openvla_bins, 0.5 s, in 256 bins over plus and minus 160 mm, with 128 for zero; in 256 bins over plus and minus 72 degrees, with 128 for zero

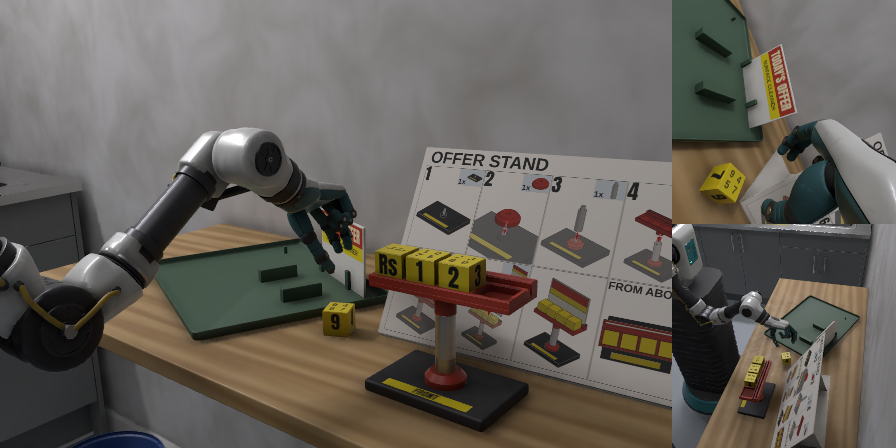R -1 44 1035, 48 85 24, 27 -40 88, 55, tips 15 12 124, 24 82 125, 6 82 125, -10 40 66, -21 39 60. Base. Camera 424, -4 -97 -25

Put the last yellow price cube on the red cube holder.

129 160 136 128 128 128 147 128 128 128 128 128 128 128 128 128 128 128 128 128 128 128 128 128 128
